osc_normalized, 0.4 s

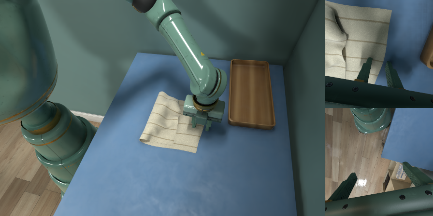R 348 12 263, 0 0 -100, 0 100 0, 110. L 184 531 13, -2 -3 -100, 51 86 -3, 33. Base. Camera 509 384 593, -60 6 -80, 23 97 -11

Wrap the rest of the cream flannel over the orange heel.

[0.000, 0.000, 0.000, 0.000, 0.000, 0.000, -1.00, -0.018, -0.028, -0.010, 0.000, 0.000, 0.000, 0.40, 0.000, 0.000, 0.000]
